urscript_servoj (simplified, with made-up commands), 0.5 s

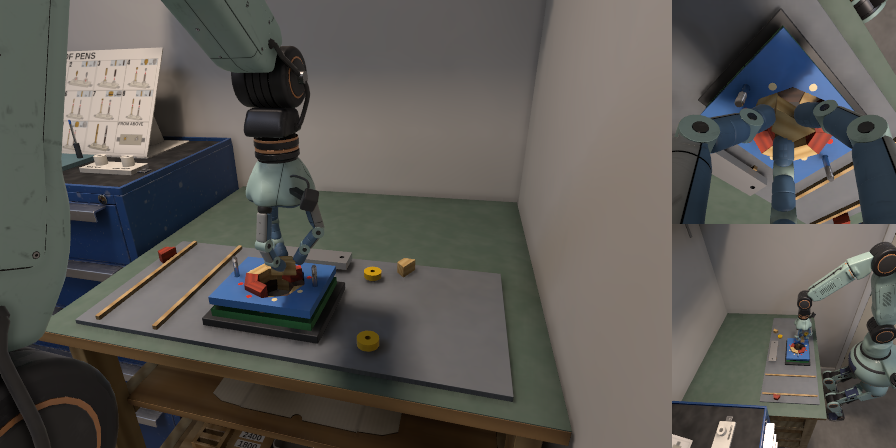R joints 3 4 116 1 50 -110, 376 -19 120, -1 0 -100, -28 96 1, 19, tips 0 -16 146, 16 9 147, -16 9 147. Torso joints 190. Base. Camera -138 -256 417, 87 27 -41, 28 -96 -4
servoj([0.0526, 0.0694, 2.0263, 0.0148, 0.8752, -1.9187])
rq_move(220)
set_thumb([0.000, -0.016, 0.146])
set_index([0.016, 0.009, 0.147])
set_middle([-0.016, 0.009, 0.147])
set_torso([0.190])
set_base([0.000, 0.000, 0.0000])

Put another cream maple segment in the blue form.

servoj([0.0225, 0.0811, 2.0671, 0.0118, 0.8220, -2.0555])
rq_move(247)
set_thumb([0.000, -0.013, 0.145])
set_index([0.010, 0.006, 0.145])
set_middle([-0.011, 0.007, 0.144])
